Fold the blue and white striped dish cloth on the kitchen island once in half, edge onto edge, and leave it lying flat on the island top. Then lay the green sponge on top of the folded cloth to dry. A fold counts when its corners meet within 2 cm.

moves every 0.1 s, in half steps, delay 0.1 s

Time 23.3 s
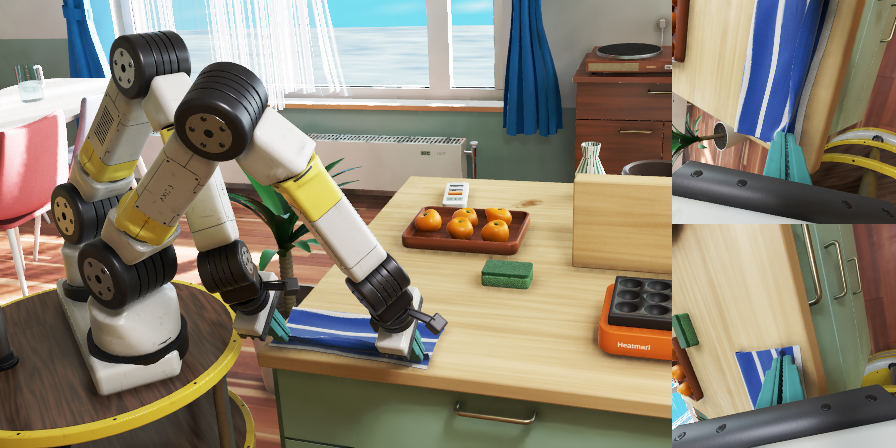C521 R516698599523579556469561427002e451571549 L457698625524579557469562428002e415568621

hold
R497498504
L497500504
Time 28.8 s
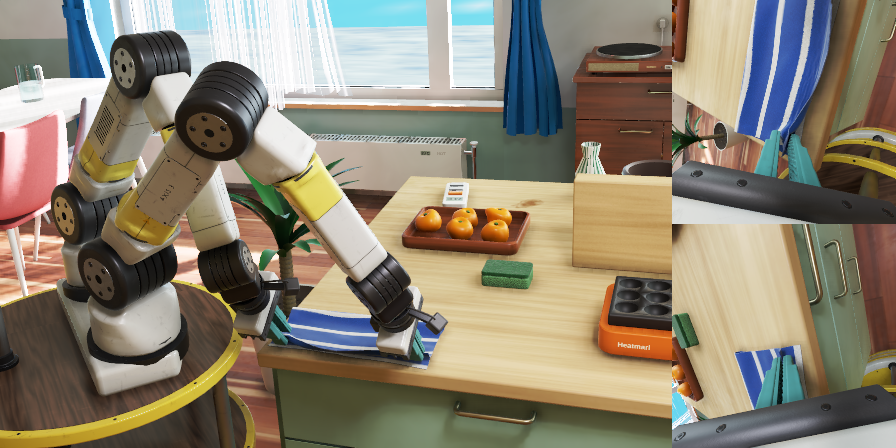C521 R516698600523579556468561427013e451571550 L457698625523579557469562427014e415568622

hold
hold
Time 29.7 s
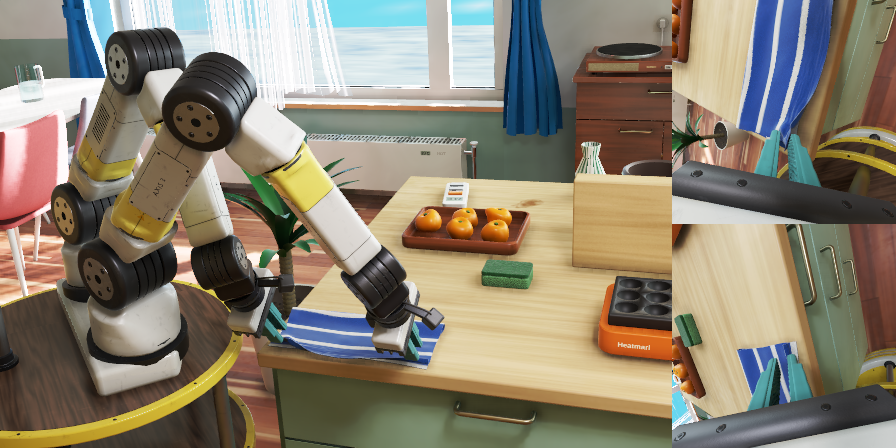C521 R516690597523581555468559426025e445564556 L455691622524579556469561427014e412563627

R542454568484500503509 L499450558486500507524
R548468577481502502500 L501460571481500507500
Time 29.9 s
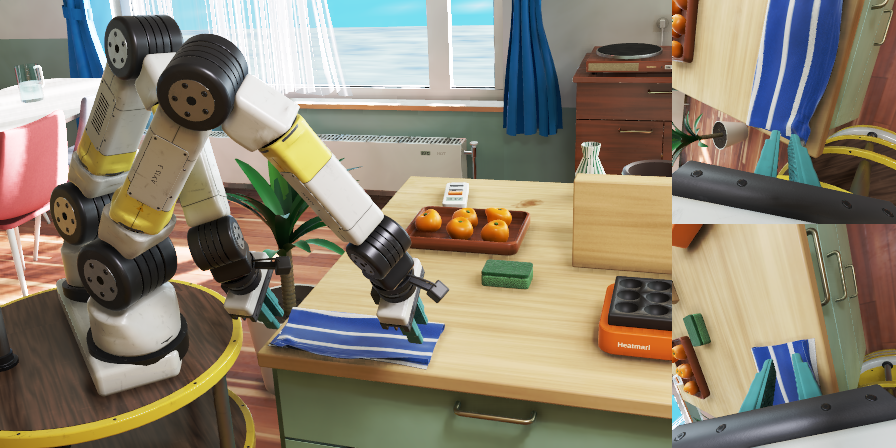C521 R519685601523583552468556424025e445562560 L455687625523581554468558425014e411560632

R550478580480502501508 L498464574481500507535
R551488582480500501500 L498468574482500509500
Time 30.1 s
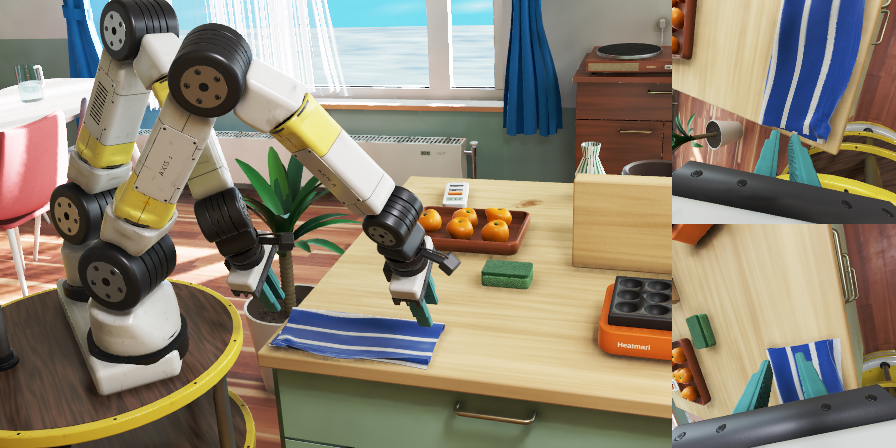C521 R526681611522587544467549419042e449560572 L455681634520586546466550420035e405553648

R551496582480500501509 L501472575482500509515
R551498582480502501500 L500474578481498507500
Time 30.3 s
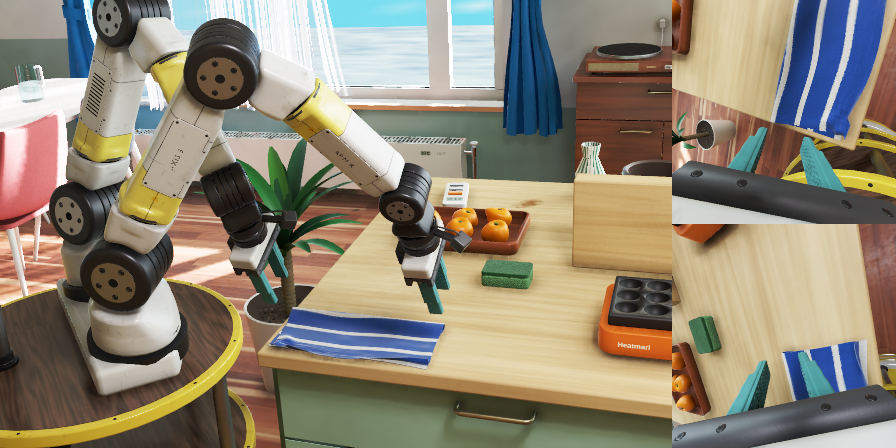C521 R532680620521590537467542416051e454561581 L456678642517590540464543417059e401550658

R551496582480502501508 L498474579483498506511
R551496582479502502500 L500472578483500506500
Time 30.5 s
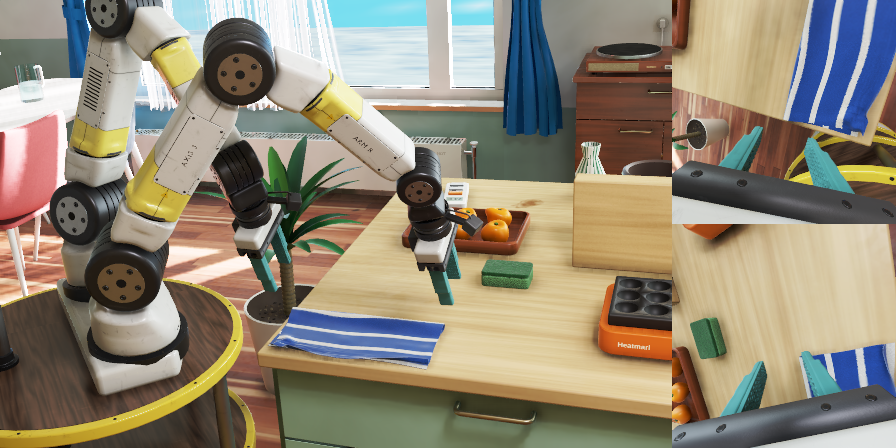C521 R536680627521592532466538414051e456562585 L456676649515592535464538415061e398549662

R551498582479502502509 L500472578481500507511
R551498582480502501500 L500474578481500507500
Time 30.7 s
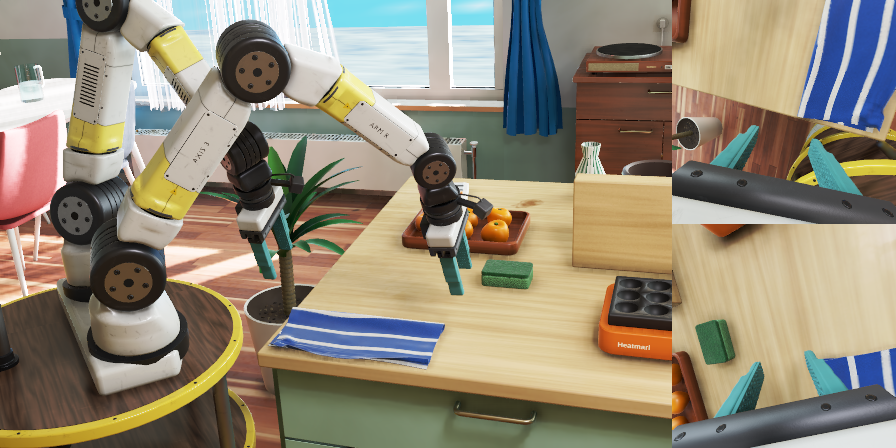C521 R542680635520595525465530411059e460565596 L456673657513595529463531412072e392547669

R551498582480500501508 L500474578482500509511
R551496582480500501500 L501474575482500509500
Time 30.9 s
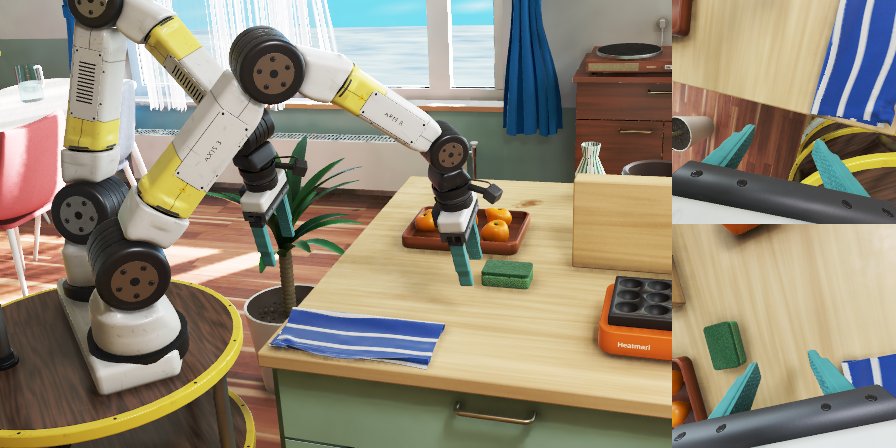C521 R548680644519597517465523409068e464569606 L456670666510597521463524410083e387546674

R550496580480502501508 L501474575483500506510
R549496578483502502500 L499474572483502506500
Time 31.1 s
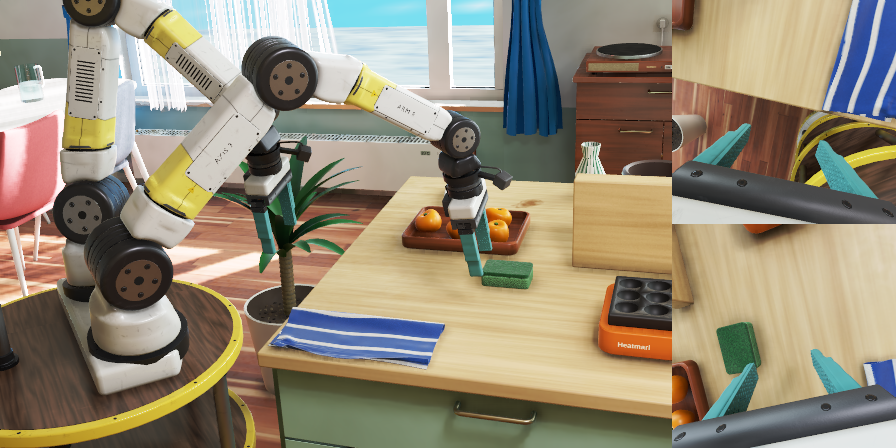C521 R554680653518598510465516408076e468575616 L457667674506599514462516409094e384546678

R549496574483500502505 L499476567484502508506
R544498563485500501500 L499480556487500506500
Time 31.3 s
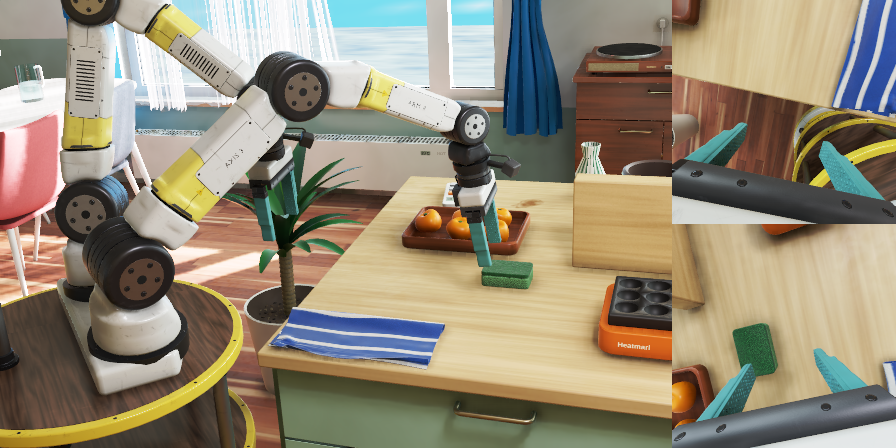C521 R560680662517599503464509407084e472584626 L457665682504600507462509408104e382546680

R533498549488500499500 L500484545491500504500
R515496526495500498500 L498490523495500503500
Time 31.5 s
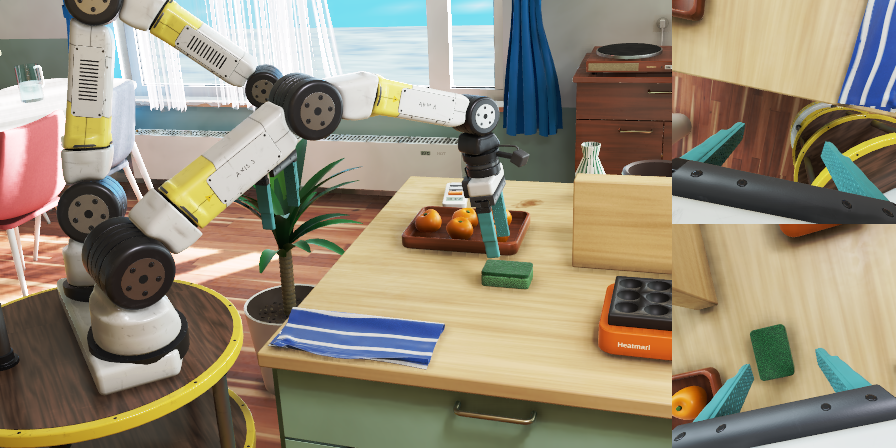C521 R565680669516599496464502407089e476595633 L457663689502600502461502408110e382546682

R504496507
L499498498
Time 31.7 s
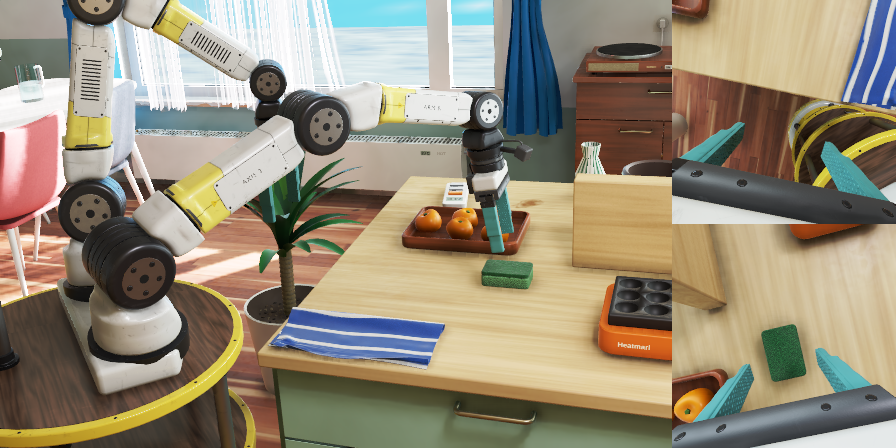C521 R567680673516599493464500407089e478601637 L457661692501600499461500408110e382547683

L499498498
hold
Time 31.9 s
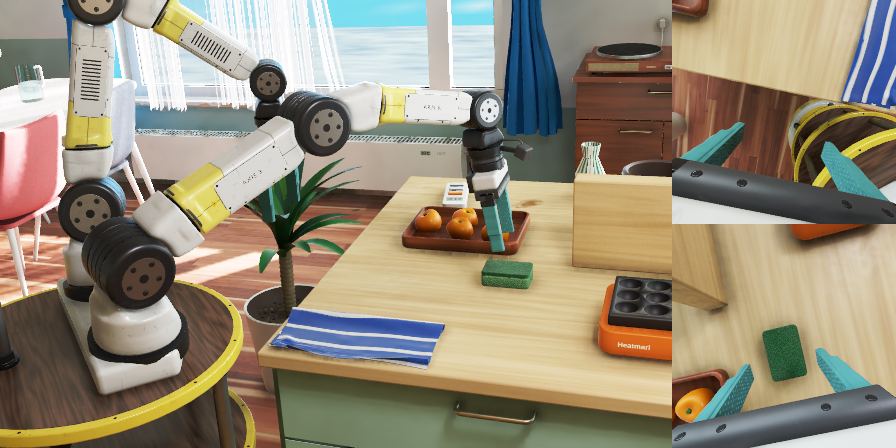C521 R567679673516598494464500407089e478601637 L457661692501600499461500408110e382547683

hold
R498500496 L498500496
R497500495 L499500494
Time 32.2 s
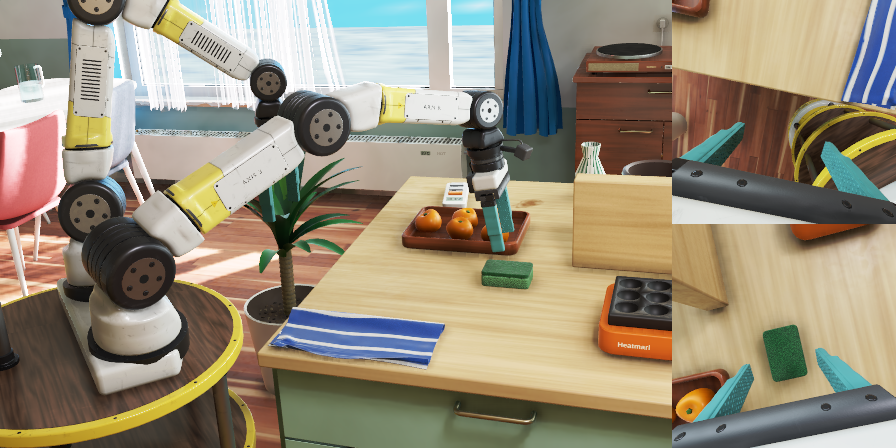C521 R567679673516598494464500407089e478601637 L457661692500600500461500408110e382547683

R497498495
hold
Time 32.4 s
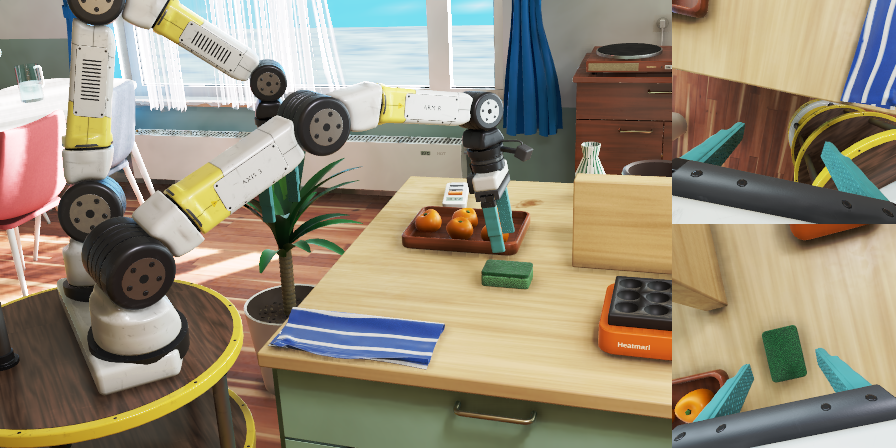C521 R567679673516598494464500407089e478601636 L457661692500600500461500408110e382547683

hold
R481502469501500502494
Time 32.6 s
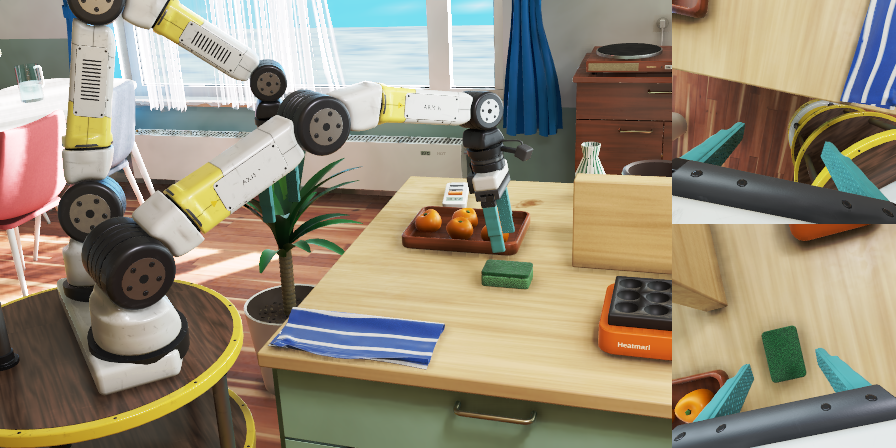C521 R567679672516598494464500407089e478601636 L457661692500600500461500408110e382547683

R459504440502500504487
R449502423502502504500
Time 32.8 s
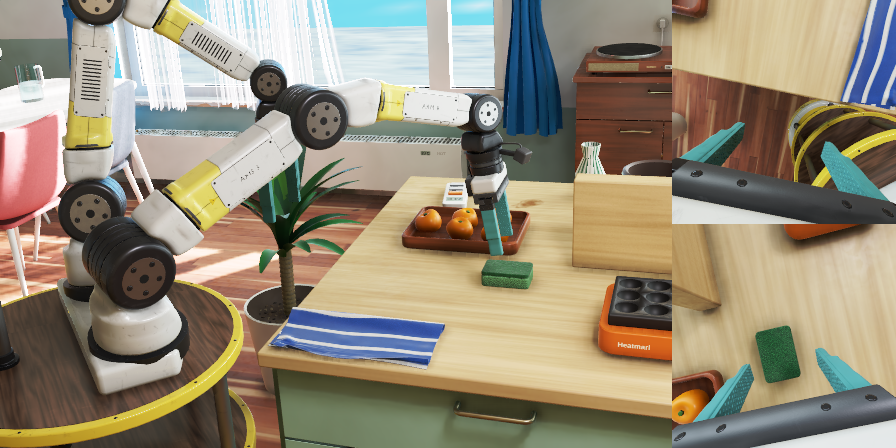C521 R565680668515599494464500407089e477598635 L458661692500600499461500408110e382547683

R446506417503502505479
R445506415501500506500
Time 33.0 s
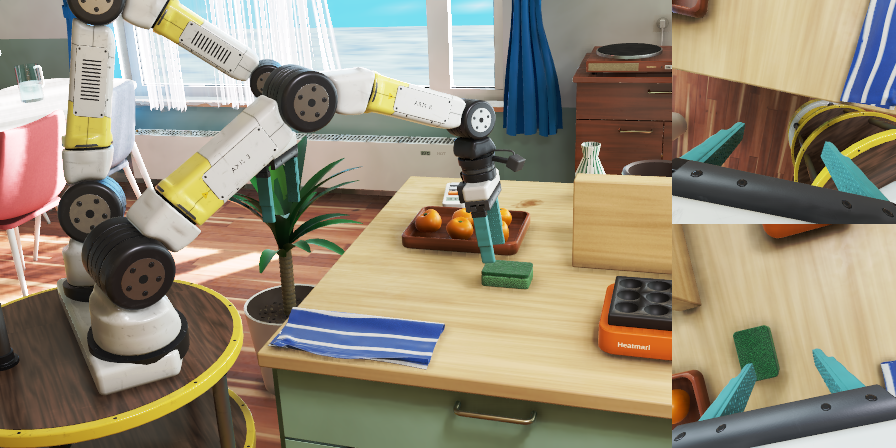C521 R558681657514599495463501407068e472584627 L457661692500600499461500408110e382547683

R445506415501500506492
R444506416501502506500
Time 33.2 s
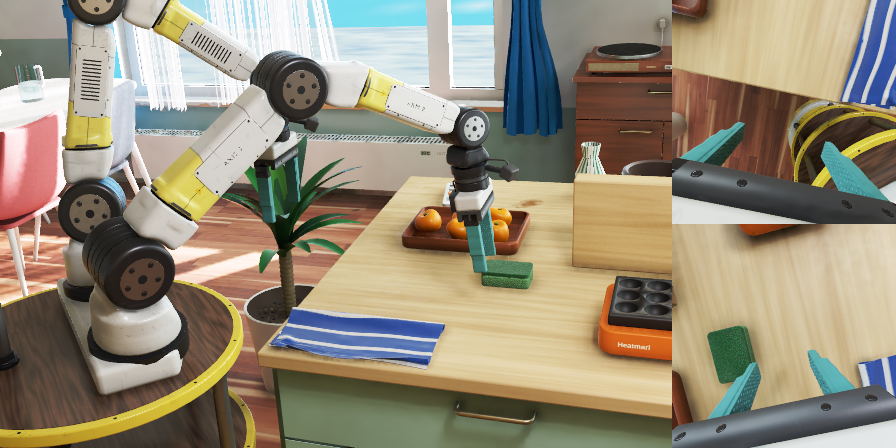C521 R553682651512599496463500407061e470581624 L457661692500600499461500408110e382547683

R445506415503502505492
R445506415503502505500
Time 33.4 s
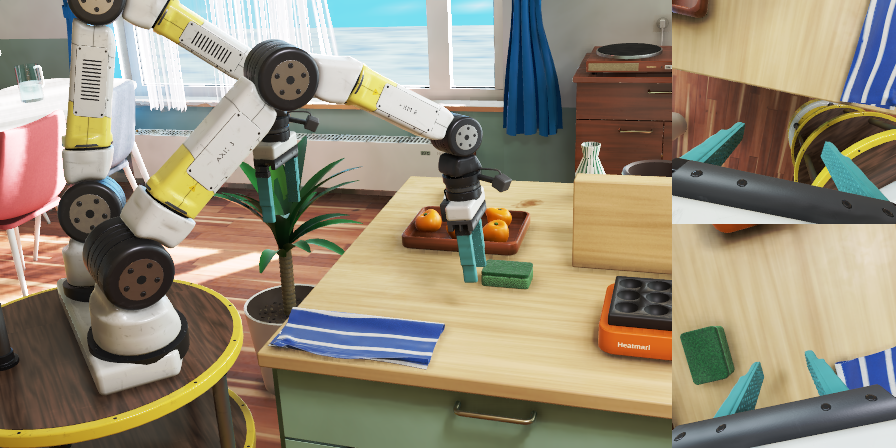C521 R546683639510599497462501407052e466573616 L457661692500600499461500408110e382547683

R445506415501502506493
R446506417501500506500
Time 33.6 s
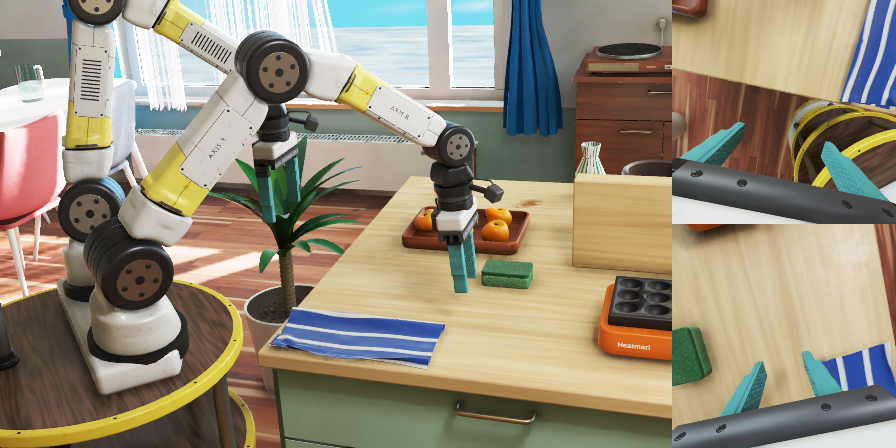C521 R540684630508600497462500408045e463569610 L457661692500600499461500408110e382547683

R444504418501500506492
R444504416501502506500
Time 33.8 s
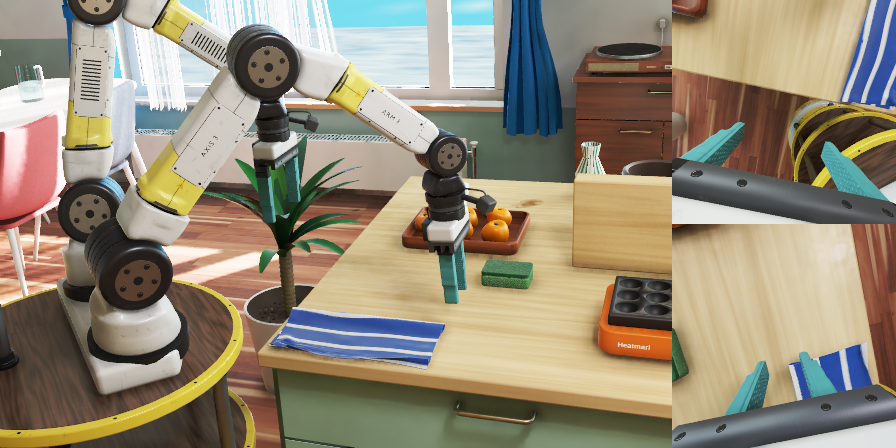C521 R536684623506600498462500408038e461567607 L457661692500600499461500408110e382547683

R445506415503502505493e481480447
R447506419503500505500
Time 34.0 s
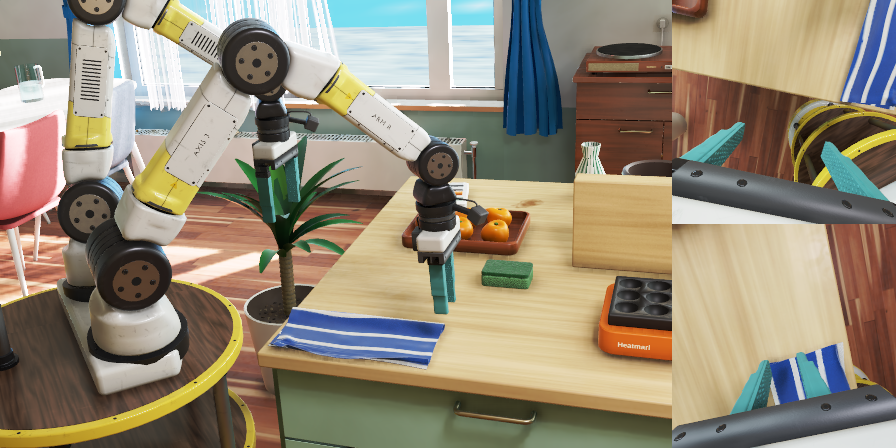C521 R529685614504600498461500408030e458564602 L457661692500600499461500408110e382547683

R451506422501500506496
R455504435
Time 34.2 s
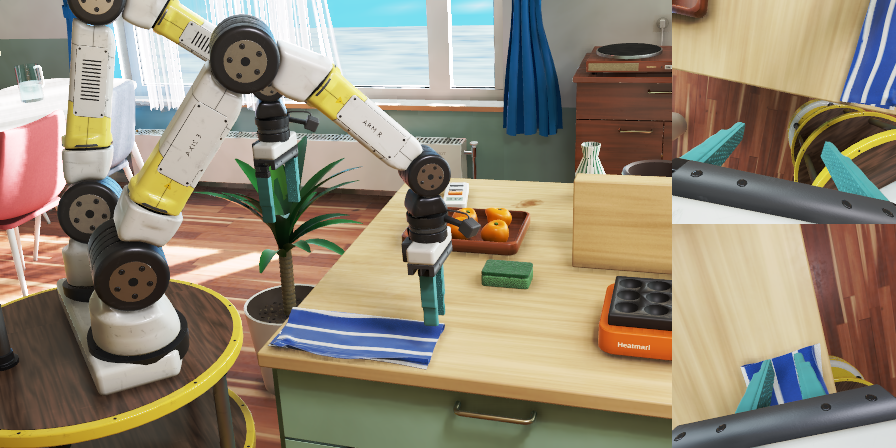C521 R523686603502600499461500408026e454561594 L457661691500600500461500408110e382547683

R465502450502502504500
R480500472
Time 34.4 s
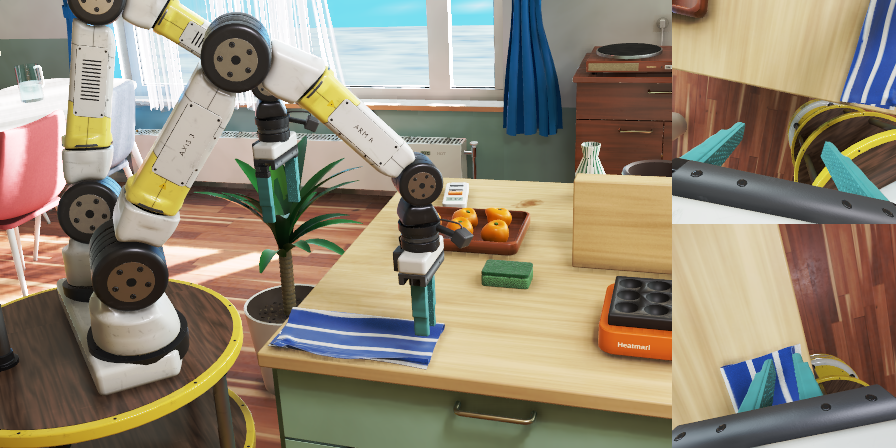C521 R519686599501600500461500408026e453560593 L458661692500600500461500408110e382547683

hold
hold
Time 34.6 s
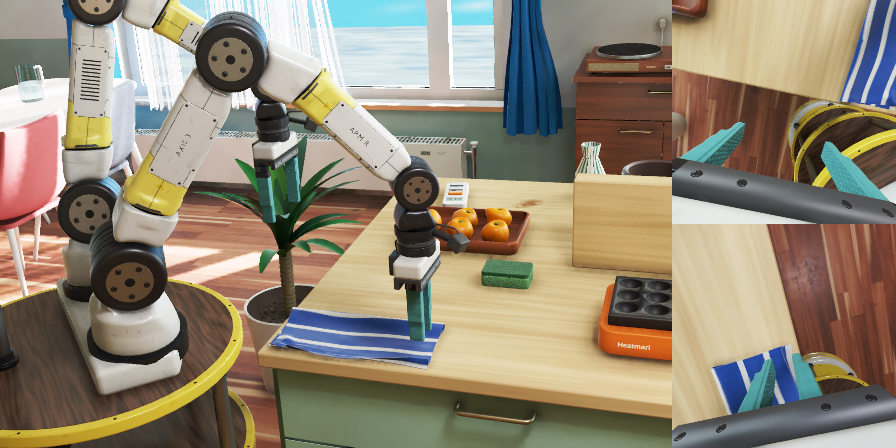C521 R518686596500600501461501408026e452559591 L458661691500600500461500408110e382547683

hold
hold
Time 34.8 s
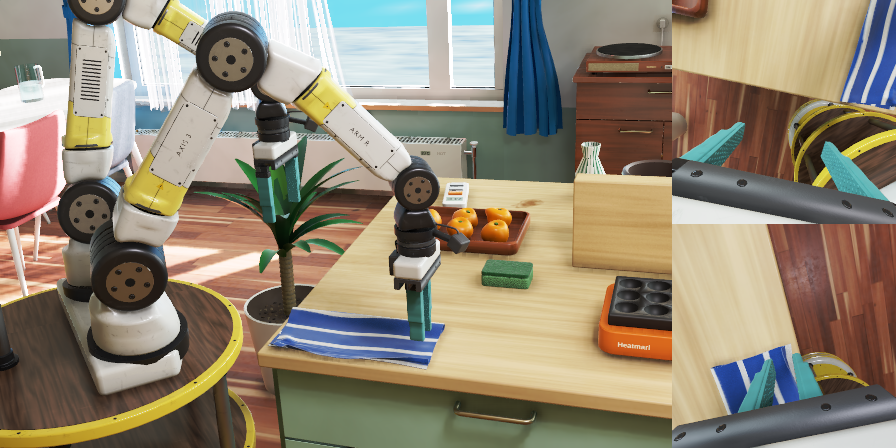C521 R518686596500600500461500408026e452559591 L458661692500600500461500408110e383547683

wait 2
R499498503
hold
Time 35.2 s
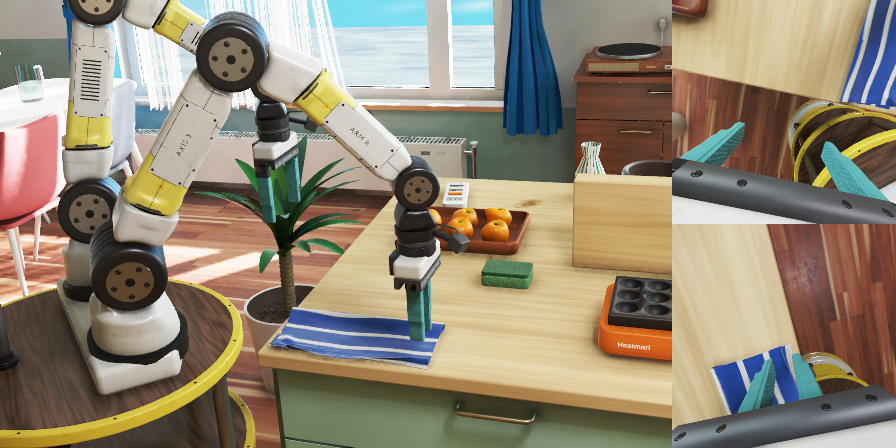C521 R518686596500600500461500408026e452559591 L458661691500600500461500408110e382547683

hold
hold
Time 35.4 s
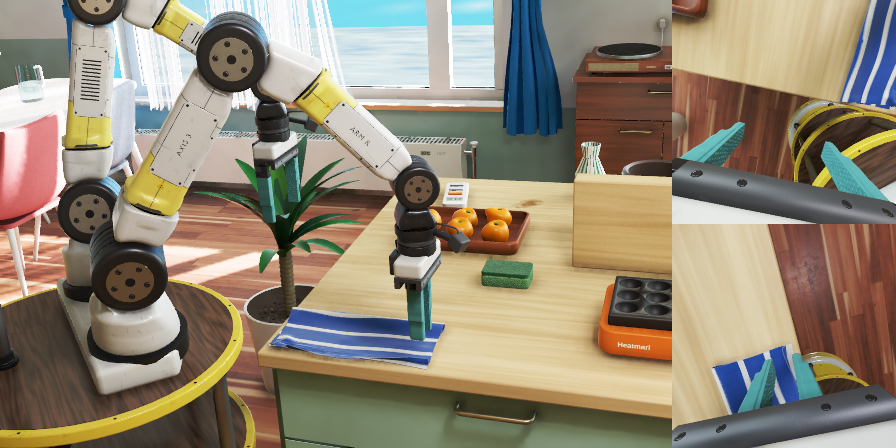C521 R518686597500600500461500408026e452559591 L458661692500600500461500408110e382547683

R494524501
R487548502
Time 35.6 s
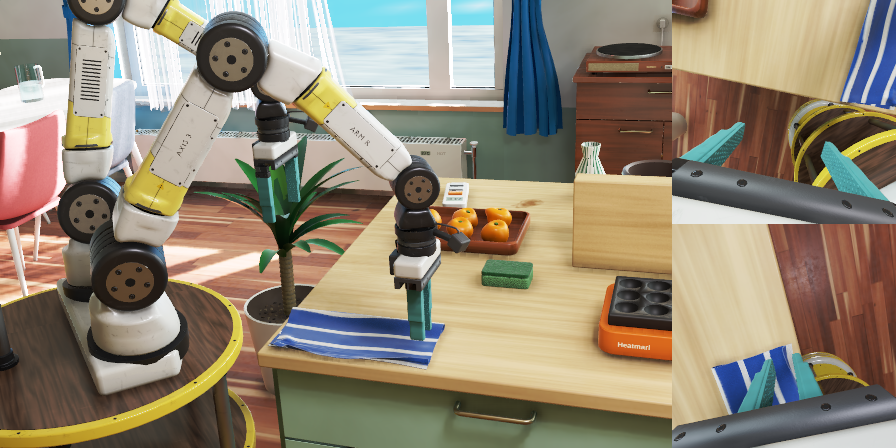C521 R518687597500600500461500408026e452559591 L457661691500600500461500408110e382547683

R487552502
R492542502
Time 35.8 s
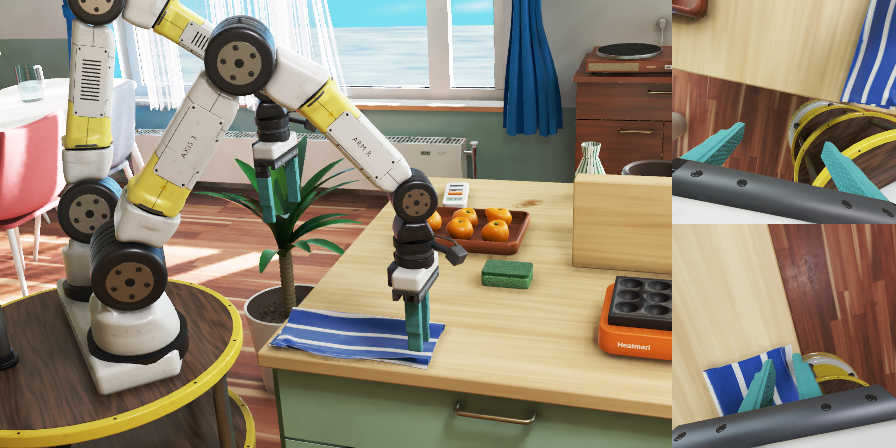C521 R517693597500600500461500408026e455561591 L458661692500600500461500408110e382547683

R494534501
R498524501
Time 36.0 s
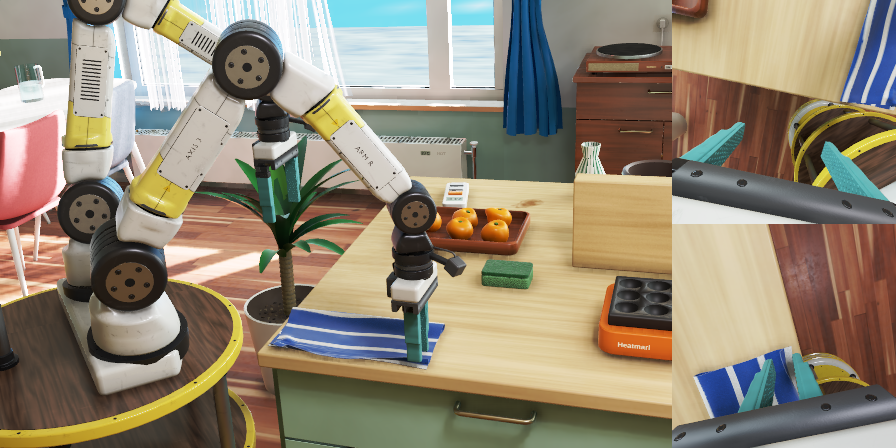C521 R516699597500600500461500408026e459564592 L458661692500600500461500408110e382547683

R498512501
hold
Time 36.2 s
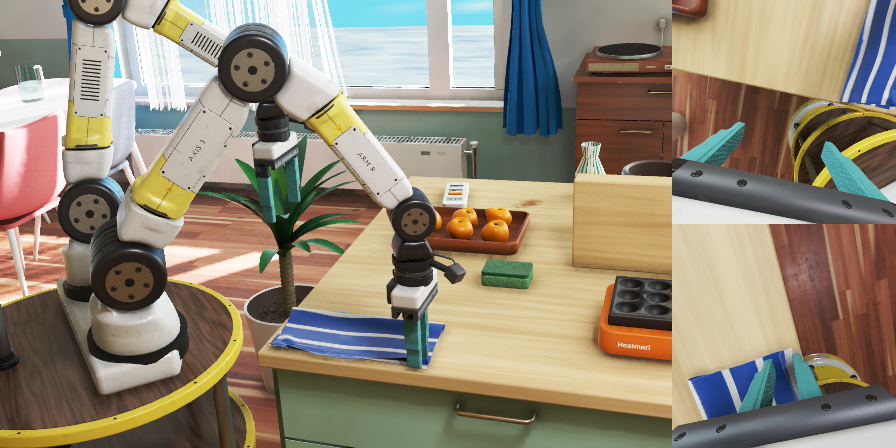C521 R516700597500600500461500408026e459564592 L458661691500600500461500408110e382547683

hold
R500498500500498500474
hold
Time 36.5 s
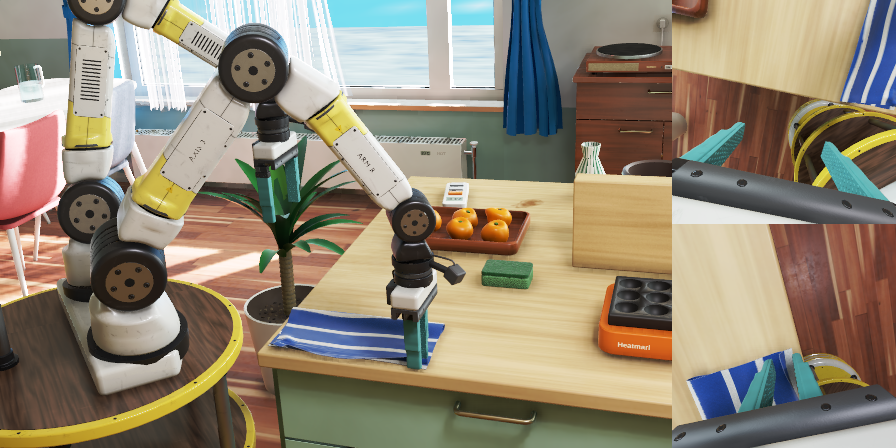C521 R516700597500600500461500408026e460564592 L457661691500600500461500408110e382547683

R497498499
hold
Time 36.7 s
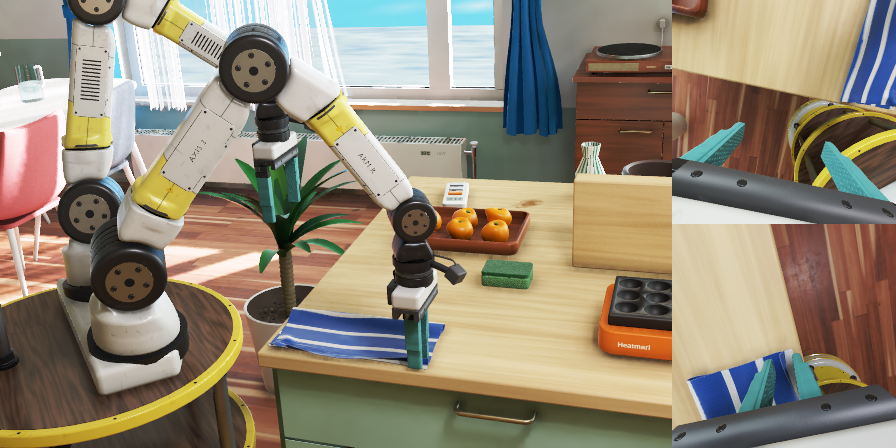C521 R516700597500600500461500408025e460565592 L458661692500600500461500408110e382547683

hold
hold
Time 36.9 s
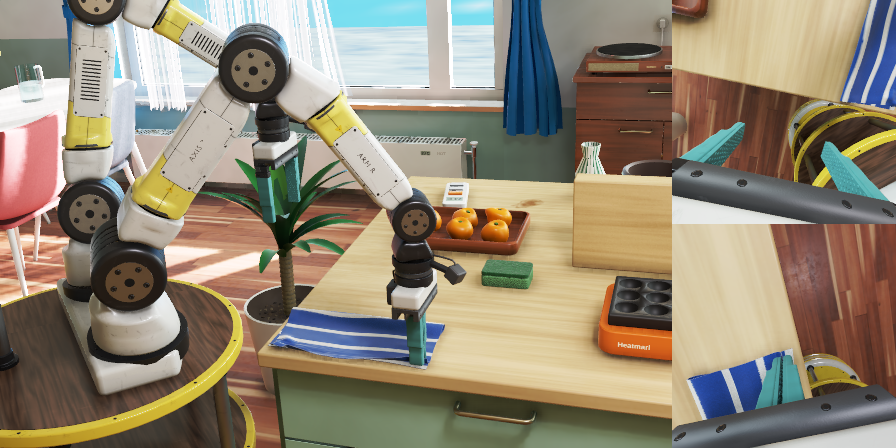C521 R516700597500600500461500408002e460564592 L458661692500600500461500408110e382547683

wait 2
R497484495
R495472489502500499500
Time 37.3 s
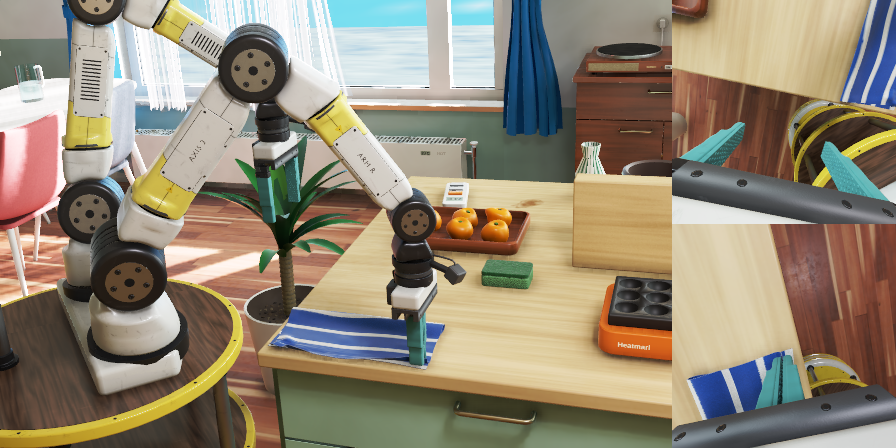C521 R516700597500600500461500408002e460564592 L458661692500600500461500408110e382547683

R492480488514500493500
R494498492528500489500
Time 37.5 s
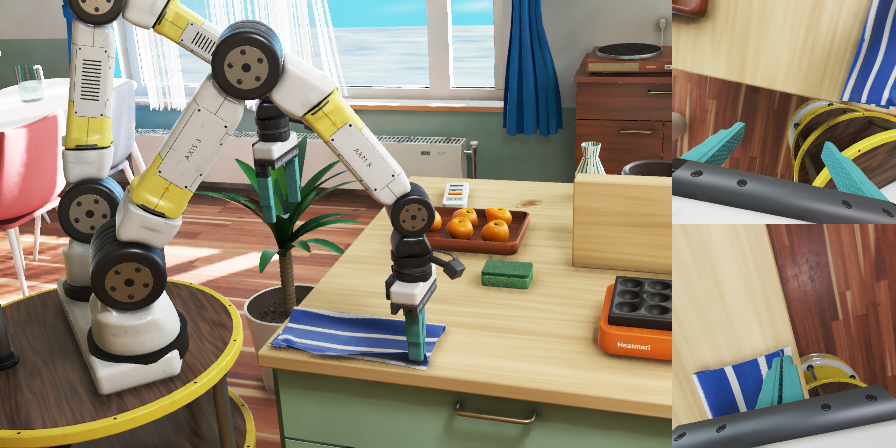C521 R516697596502600504461505408002e456562588 L458661692500600500461500408110e382547683

R494508492531502487500
R496510493528500489500
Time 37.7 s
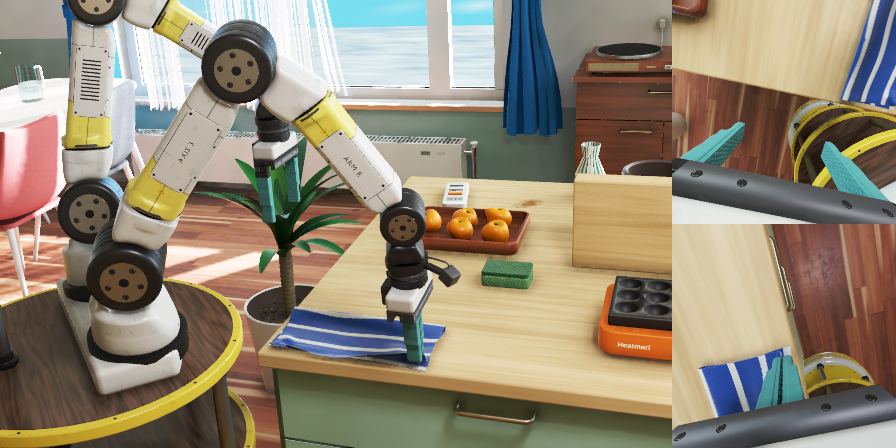C521 R515697595506599513462514409002e455562584 L457661691500600500461500408110e382547683

R497504495518500491500
hold
